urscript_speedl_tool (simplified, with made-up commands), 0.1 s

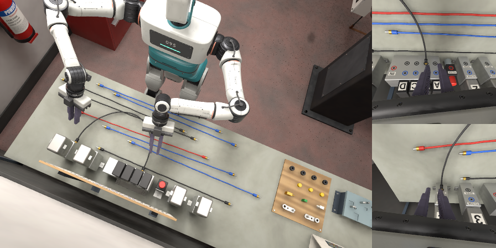R -385 1090 363, -25 89 -38, 84 0 -54, 21. L -16 1090 227, -11 82 -56, 99 2 -17, 21. Base. Camera 1241, 11 94 31, 99 -12 0

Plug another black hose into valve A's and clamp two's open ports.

right: speedl(in_tool([0.065, -0.093, -0.003, 0.35, -0.10, 0.65]), a=5)
right: rq_move(213)
left: speedl(in_tool([0.067, 0.104, -0.014, -0.43, 0.04, -0.53]), a=5)
left: rq_move(213)
set_base([0.000, 0.000, 0.00])
